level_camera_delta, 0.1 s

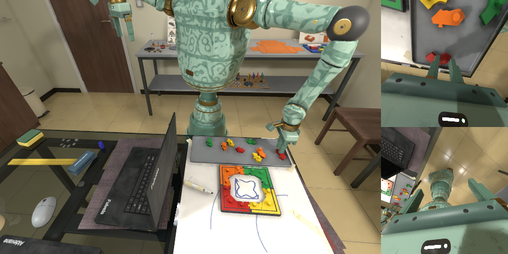R -289 183 873, 0 100 0, -65 0 76, 110. L 391 603 585, 0 100 0, 9 0 100, 24. Base. Camera 1390, -2 63 78, 100 3 0

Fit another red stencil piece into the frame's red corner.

R500500500 L501506500500500500483 B500500500
